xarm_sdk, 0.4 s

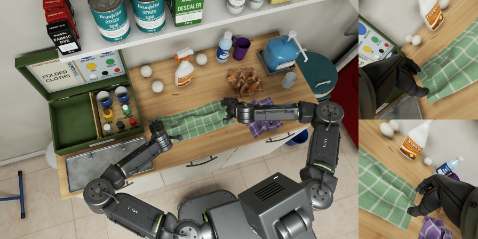R 530 -137 987, 2 1 -100, 100 0 2, 45, tips 13 9 105, 18 67 105, 3 68 105, -10 67 102, -23 68 92. L 514 192 984, 2 0 -100, -100 0 -2, 46, tips 13 -9 105, 18 -67 105, 4 -68 105, -11 -67 102, -23 -70 92. Base. Camera 138 225 2077, 35 -11 -93, -29 -96 1
right.set_servo_cartesian([529.5, -137.2, 987.3, 178.9, -0.4, 90.2])
right.set_gripper_position(478)
right.move_thumb(12.9, 9.2, 104.9)
right.move_index(17.6, 66.6, 105.3)
right.move_middle(3.1, 67.7, 105.4)
right.move_ring(-10.3, 67.2, 102.0)
right.move_little(-23.3, 68.4, 91.6)
left.set_servo_cartesian([513.7, 192.0, 983.5, -179.0, -0.1, -89.8])
left.set_gripper_position(483)
left.move_thumb(12.8, -9.0, 104.9)
left.move_index(17.6, -67.2, 105.1)
left.move_middle(3.8, -67.6, 105.4)
left.move_ring(-10.8, -67.4, 102.1)
left.move_little(-23.2, -70.4, 91.9)
base.move(0.0, 0.0, 0.0)

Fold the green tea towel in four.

right.set_servo_cartesian([500.6, -99.4, 955.6, 179.3, 0.1, 90.6])
right.set_gripper_position(359)
right.move_thumb(12.9, 16.5, 103.9)
right.move_index(17.6, 60.9, 105.3)
right.move_middle(3.2, 62.5, 105.4)
right.move_ring(-10.3, 64.2, 102.0)
right.move_little(-23.3, 66.3, 91.4)
left.set_servo_cartesian([491.1, 185.7, 944.5, -179.5, 0.2, -89.3])
left.set_gripper_position(386)
left.move_thumb(12.8, -14.8, 104.0)
left.move_index(17.6, -63.5, 105.1)
left.move_middle(3.8, -63.6, 105.4)
left.move_ring(-10.8, -64.4, 102.1)
left.move_little(-23.2, -66.4, 91.9)
base.move(0.0, 0.2, 0.0)
